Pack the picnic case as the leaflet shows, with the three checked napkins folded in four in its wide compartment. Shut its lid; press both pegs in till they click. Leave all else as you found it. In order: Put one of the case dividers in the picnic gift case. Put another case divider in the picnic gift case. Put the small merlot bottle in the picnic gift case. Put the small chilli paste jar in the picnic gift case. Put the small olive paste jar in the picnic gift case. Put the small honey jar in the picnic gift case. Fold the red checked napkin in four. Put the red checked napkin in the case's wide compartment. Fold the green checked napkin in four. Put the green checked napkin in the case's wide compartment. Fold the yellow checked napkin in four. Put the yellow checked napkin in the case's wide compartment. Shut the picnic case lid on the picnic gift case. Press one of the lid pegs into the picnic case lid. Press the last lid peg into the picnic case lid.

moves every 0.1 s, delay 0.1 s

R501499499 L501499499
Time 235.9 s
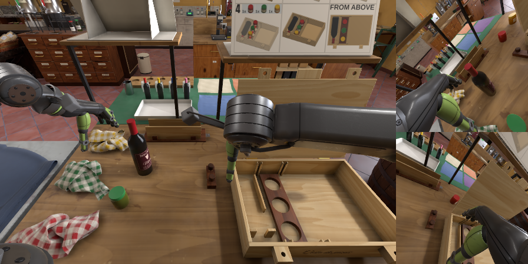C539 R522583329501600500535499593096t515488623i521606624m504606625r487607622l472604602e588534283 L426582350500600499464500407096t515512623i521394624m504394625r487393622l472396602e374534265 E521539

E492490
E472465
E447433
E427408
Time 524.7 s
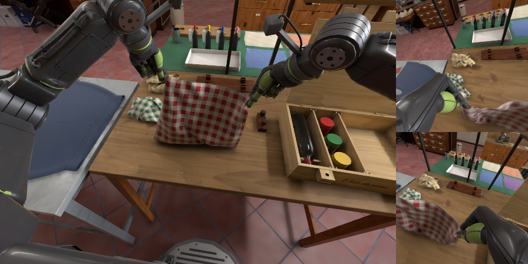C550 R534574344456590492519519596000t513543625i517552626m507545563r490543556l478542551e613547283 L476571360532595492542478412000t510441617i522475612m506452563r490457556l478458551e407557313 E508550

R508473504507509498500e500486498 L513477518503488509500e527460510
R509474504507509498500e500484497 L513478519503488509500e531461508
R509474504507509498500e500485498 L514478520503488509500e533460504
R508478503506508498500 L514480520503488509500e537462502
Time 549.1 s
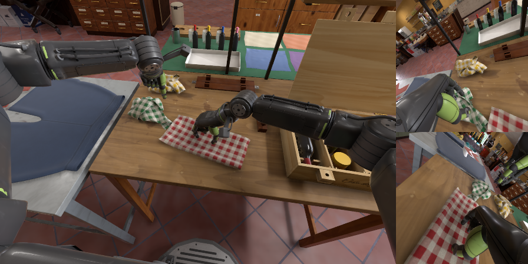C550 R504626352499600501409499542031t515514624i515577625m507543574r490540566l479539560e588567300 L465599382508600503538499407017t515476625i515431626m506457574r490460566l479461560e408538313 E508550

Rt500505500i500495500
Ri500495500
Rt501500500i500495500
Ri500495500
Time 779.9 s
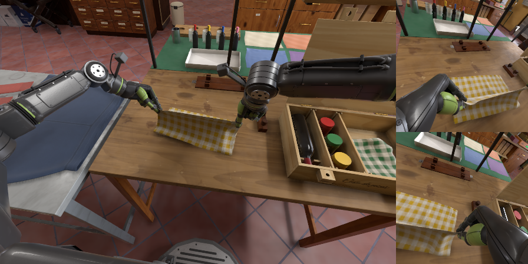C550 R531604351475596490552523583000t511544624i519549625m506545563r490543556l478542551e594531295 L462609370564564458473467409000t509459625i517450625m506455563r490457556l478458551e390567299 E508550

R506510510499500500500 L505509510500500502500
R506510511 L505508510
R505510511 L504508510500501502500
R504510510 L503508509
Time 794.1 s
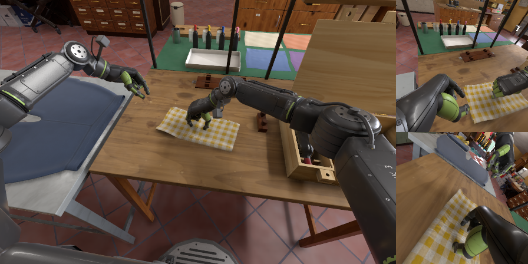C550 R497626368499600500405499530027t515518624i515575626m506544575r490540566l479539560e569565306 L449599380559574467473479406008t515470624i515437625m506457574r490460566l479461559e391563300 E508550

R502504498t500499500i500493500
Ri500493500
Ri501492499
Ri501491499
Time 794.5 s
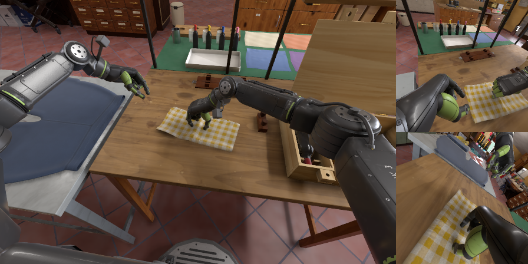C550 R497626368498600500405498530027t515516624i514571626m506544575r490540566l479539560e570565306 L449599380559574467473479406008t515470624i515437625m506457574r490460566l479461559e391563300 E508550

Ri501492499
hold
Ri500495500
hold
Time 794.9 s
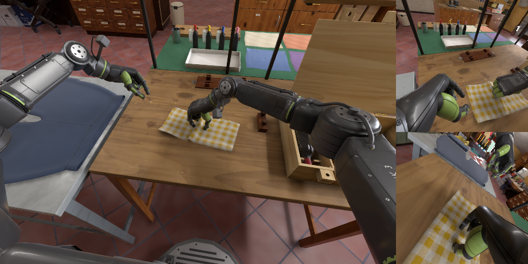C550 R497626368499600500405499530022t515517624i515563625m506544575r490540566l479539560e569565306 L449599380559574467473479406008t515470624i515437625m506457574r490460566l479461559e391563300 E508550

Ri500496500
Ri501495500
Ri500495500
Ri500495500
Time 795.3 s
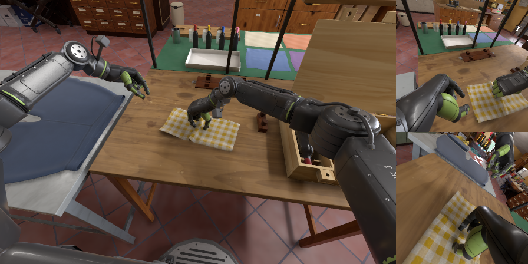C550 R497626368499600500405499530020t515516624i516559626m506544575r490540566l479539560e569565306 L449599380559574467473479406008t515470624i515437625m506457574r490460566l479461559e391563300 E508550

Ri500495500
Ri501495500
Ri501494499
Ri501493498
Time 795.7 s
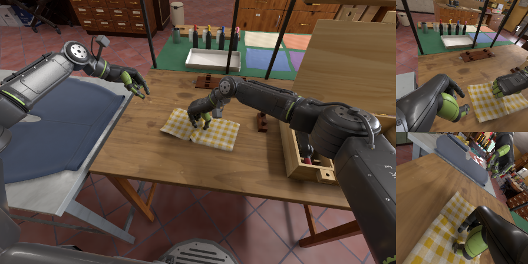C550 R497626368499600500405499530018t515516624i516554626m506544575r490540566l479539560e569565306 L449599380559574467473479406008t515470624i515437625m506457574r490460566l479461559e391563300 E508550

Rt501506500i501495499
Rt501510499i501494498m500500498r500501498l500500498
Rt501513499i501492497m500500497r500500497
Rt501514498i502491496m500500497r500500497l501500497
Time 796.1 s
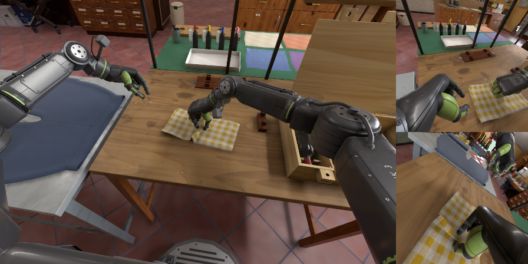C550 R497626368500600500405500530011t515519624i518547624m506544574r490540565l479539559e569565306 L449599380559574467473479406008t515470624i515437625m506457574r490460566l479461559e391563300 E508550

Rt500512498m500500497r500500497
Ri501495498m500500497r500500497l501500498
Rt501509499m500500497r500500497l500500498
Rt501509499m500500497r500500497l500500498
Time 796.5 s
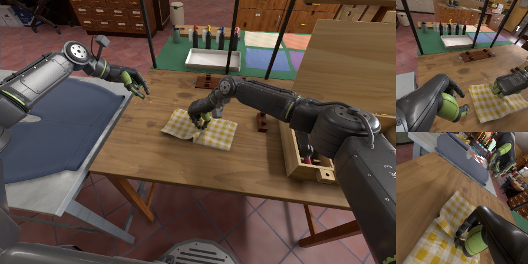C550 R497626368500600500405500530001t515527623i519542622m506544570r490540562l479539556e569565306 L449599380559574467473479406008t515470624i515437625m506457574r490460566l479461559e391563300 E508550

Rt501510499m500500497l500500498
Rt501511498m500500497r500501497l500501498
Rm500500497l500501498
Rm500500497l500501498
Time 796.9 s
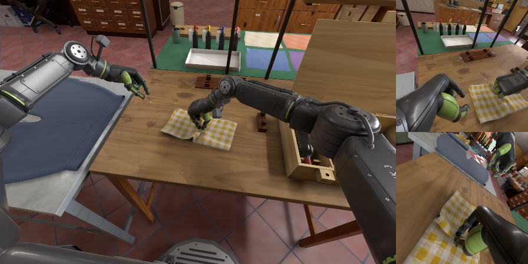C550 R497626368500600500405500530001t515527624i519542622m506544566r490540559l479540553e569565306 L449599380559574467473479406008t515470624i515437625m506457574r490460566l479461559e391563300 E508550

Rm500501498r500501499
Rm500501498l500501499
Rr500501499
Rr499501499
Rr499501499
Rr500501499
hold
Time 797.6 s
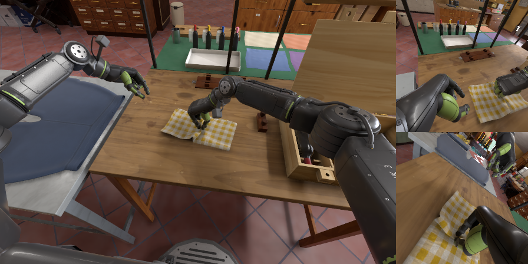C550 R497626368500600500405500530001t515527624i519542623m506545562r490543556l478542551e569565306 L449599380559574467473479406008t515470624i515437625m506457574r490460566l479461559e391563300 E508550

Rr500501500
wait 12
Rt501512497i500493496
Rt502519495i502487493m500500501
Rt502520494i502486492
hold
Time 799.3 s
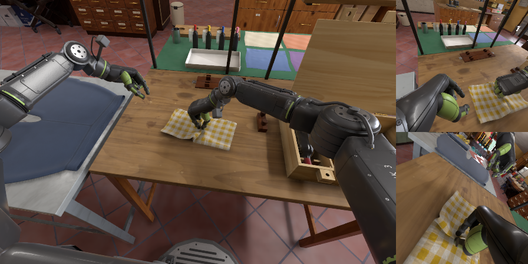C550 R497626368500600500405500530000t515529624i519543623m506545563r490543556l478542551e569565306 L449599380559574467473479406008t515470624i515437625m506457574r490460566l479461559e391563300 E508550

Ri503485492
Rm500500499
hold
Rt502519494
R501499499
hold
R501499499
R502496498
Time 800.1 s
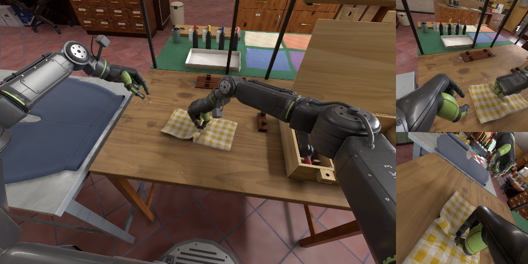C550 R497626368500600500405500530000t515530624i518543623m506545562r490543556l478542551e569565306 L449599380559573467473479406008t515470624i515437625m506457574r490460566l479461559e391563300 E508550

R502493498
R501491499
R500490499
R501490499
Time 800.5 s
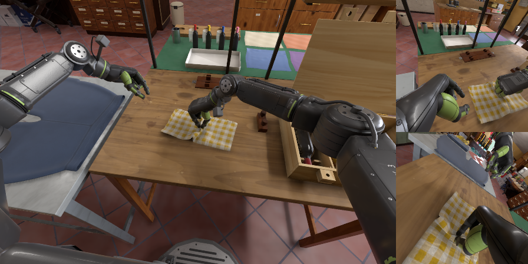C550 R498624368499600500405499530000t515530624i518543623m506545562r490543556l478542551e570564306 L449599379559574467473479406008t515470624i515437625m506457574r490460566l479461559e391563300 E508550

R501490499
R501489499
R501489498
R501490499
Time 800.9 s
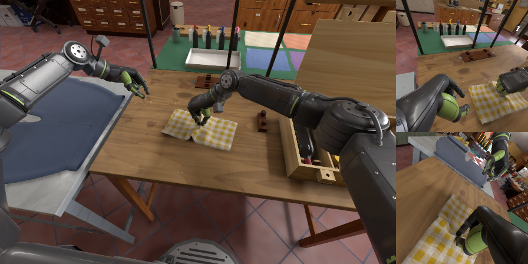C550 R497620368499600500405499530000t515530624i518543623m506545562r490543556l478542551e571562306 L449599379559574467473479406008t515470624i515437625m506457574r490460566l479461559e391563300 E508550

R501491499
R501491499
R501492499
R501494499
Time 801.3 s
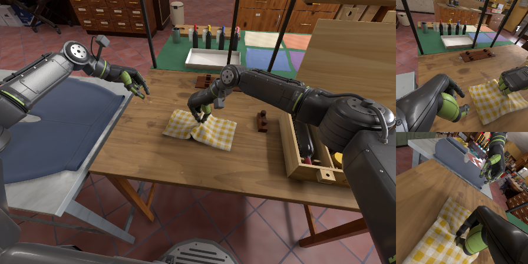C550 R498616368499600500405499530000t515530624i518543623m506545562r490543556l478542551e571560306 L449599379559574467473479406008t515470624i515437625m506457574r490460566l479461559e391563300 E508550

R501495498
hold
hold
R500499499
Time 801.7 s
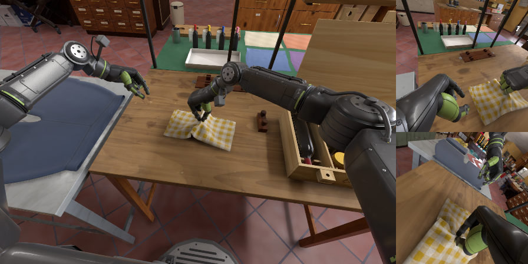C550 R498615367499600500405499530000t515530624i518543623m506545562r490543556l478542551e572559306 L449599379559574467473479406008t515470624i515437625m506457574r490460566l479461559e391563300 E508550

hold
hold
hold
R501497499
R501493499
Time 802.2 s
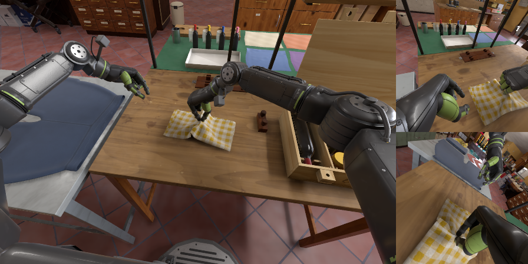C550 R498615367499600500405499530000t515530624i518543623m506545562r490543556l478542551e572559306 L449599379559574467473479406008t515470624i515437625m506457574r490460566l479461559e391563300 E508550

R500489499
R500487499
R500486499e498490501
R500485499
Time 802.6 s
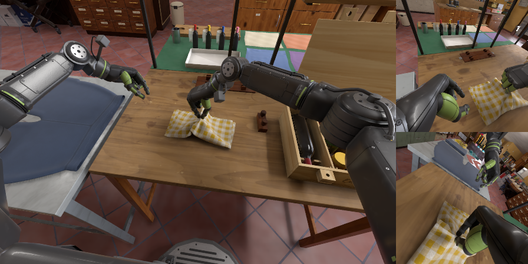C550 R497610368499600500405499530000t515530624i518543623m506545562r490543556l478542551e572557307 L449599379559574467473479406008t515470624i515437625m506457574r490460566l479461559e391563300 E508550

R500486499
R500486499
R500486499
R500486499
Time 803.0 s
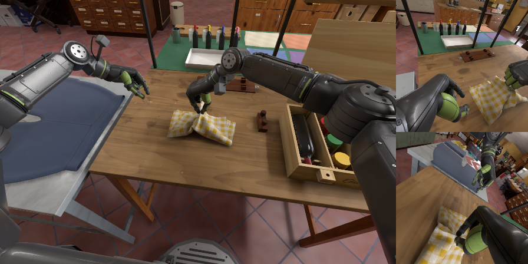C550 R497604368499600500405499530000t515530624i518543623m506545562r490543556l478542551e572553307 L449599379559574467473479406008t515470624i515437625m506457574r490460566l479461559e391563300 E508550

R500485499
R500486499
R501489499
R501493498
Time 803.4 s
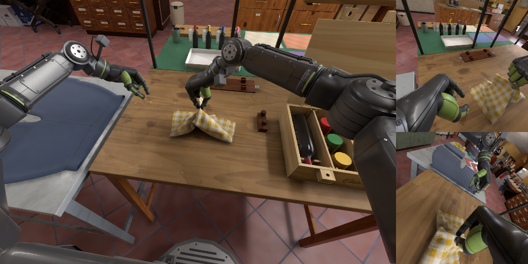C550 R497599368499600500405499530000t515530624i518543623m506545562r490543556l478542551e571550307 L449599379559574467473479406008t515470624i515437625m506457574r490460566l479461559e391563300 E508550

hold
R501498499
hold
hold
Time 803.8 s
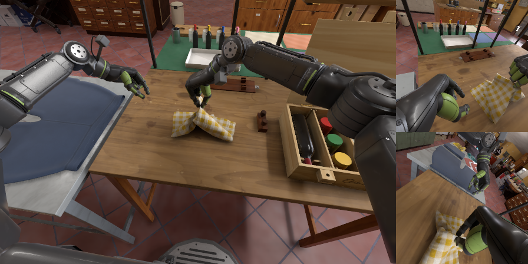C550 R497598368499600500405499530000t515530624i518543623m506545562r490543556l478542551e572550307 L449599379559574467473479406008t515470624i515437625m506457574r490460566l479461559e391563300 E508550

hold
hold
hold
R501501498
R501503498
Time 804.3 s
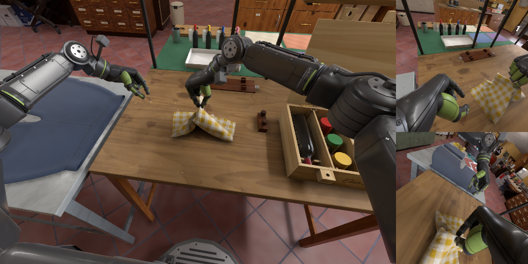C550 R497598368499600500405499530000t515530624i518543623m506545562r490543556l478542551e571550307 L449599379559574467473479406008t515470624i515437625m506457574r490460566l479461559e391563300 E508550

R502505498
R502506498
R502508498
R502509497
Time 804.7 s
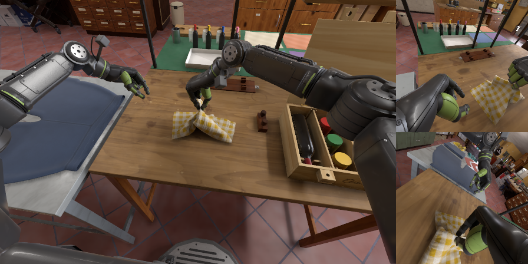C550 R497601367499600500405499530000t515530624i518543623m506545562r490543556l478542551e572551307 L449599379559574467473479406008t515470624i515437625m506457574r490460566l479461559e391563300 E508550

R502509497
R501509498
R501509498
R502509497
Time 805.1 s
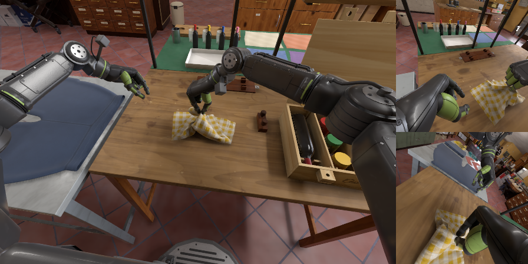C550 R497605367499600500405499530000t515530624i518543623m506545562r490543556l478542551e572554307 L449599379559574467473479406008t515470624i515437625m506457574r490460566l479461559e391563300 E508550

R502509497e498502501
R502508498
R502508498
R502510497
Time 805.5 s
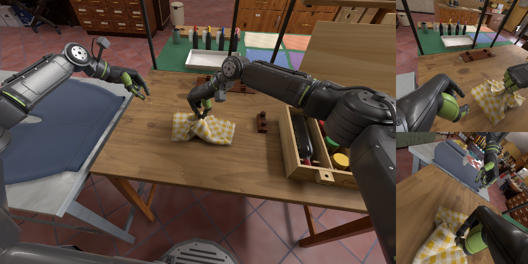C550 R498611367499600500405499530000t515530624i518543623m506545562r490543556l478542551e573556306 L449600379559574467473479406008t515470624i515437625m506457574r490460566l479461559e391563300 E508550

R502507498
R502506499
R502504499
R501503498
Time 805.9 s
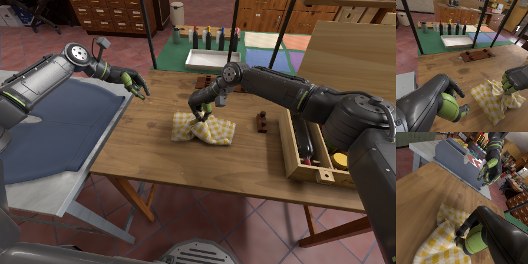C550 R498614366499600500405499530000t515530624i518543623m506545562r490543556l478542551e573558306 L449600379559574467473479406008t515470624i515437625m506457574r490460566l479461559e391563300 E508550

hold
hold
hold
R501494498501499500500 Lt500502500i500498500
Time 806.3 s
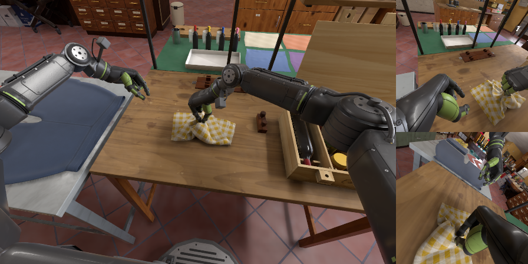C550 R498615366499600500405499530000t515530624i518543623m506545562r490543556l478542551e573559306 L449600379559574467473479406008t515470624i515437625m506457574r490460566l479461559e391563300 E508550

R501488497501497500500 L501498498500500499500
R502481496501496499500 L501497498
R502477495502496499500 L501496498501500499500
R502474495502495500500 L501495498501499498500
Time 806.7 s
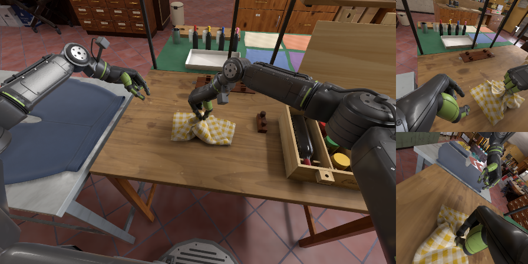C550 R499610365500600501403500526000t515530624i518543623m506545562r490543556l478542551e574557306 L449600379560573467473480406011t515472624i515435625m506456574r490460566l479461559e391564300 E508550

R502475494502494500500 L502496497
R503475493502494500500 L502496497500500498500
R503475493501495500500e503487500 L502495497501500498500
R503476493501495499500e502486499 L501495497501500498500e499499499
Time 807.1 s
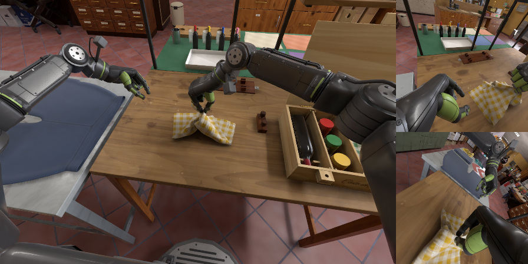C550 R500599363500600505402499518000t514530624i518543623m506545562r490543556l478542551e576552306 L450598379562571468473481406011t515472624i515435625m506456574r490460566l479461559e390564299 E508550

R503476493502494499500e502487499 L502494497500500498500e499501498
R504477492503494500500 L502495497500500498500
R504476491504492500500 L502493497501500497500
R504477491505490499500 L502493496501500496500
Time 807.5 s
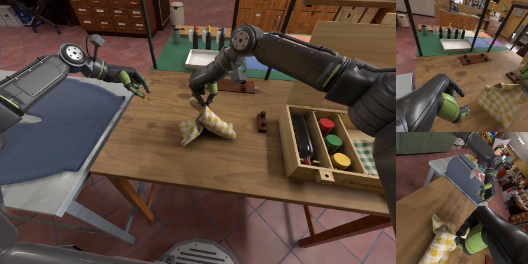C550 R501589360500600509400500509000t514530624i518543623m506545562r490543556l478542551e579547305 L450596378565569468472483405011t515472624i515435625m506456574r490460566l479461559e389564298 E508550

R504478490505489499500 L502493496501501496500
R505477489506489500500 L502493496501501496500
R506477488506489500500 L502493495501501496500
R506478488506489500500 L503492495500501496500
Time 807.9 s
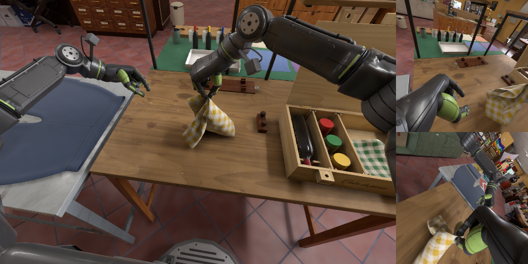C550 R502580357499598517400501492000t514530624i518543623m506545562r490543556l478542551e581543304 L451594377569566469470486406011t515472624i515435625m506456574r490460566l479461559e388564296 E508550

R506478488506489500500 L503491495500501496500
R507479488506489499500e507489495 L503491495501501496500
R506479488507489499500 L503492495501501496500
R506481488506489499500 L502493495501501496500
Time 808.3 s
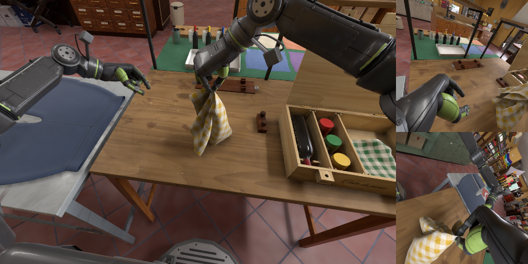C550 R505571352497596527403503476000t514530624i518543623m506545562r490543556l478542551e585539302 L452590375572562468468489406011t515472624i515435625m506456574r490460566l479461559e387565295 E508550

R506482489506489500500 L502492496501501496500
R505483490506489501500 L502493496501501496500
R505483490506490501500 L503493496501501496500
R505484490505490501500 L503493496501501497500
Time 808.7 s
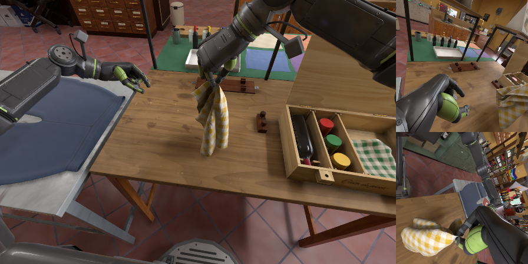C550 R507563348491593535408506460000t514530624i518543623m506545562r490543556l478542551e588537300 L453588374575557468466492406011t515472624i515435625m506456574r490460566l479461559e386566294 E508550

R505485491505490502500 L503493496500501497500
R505486492505490503500 L503494497500501497500
R505486492505490503500 L503495497501502497500
R505486492505490503500 L503494496501502497500
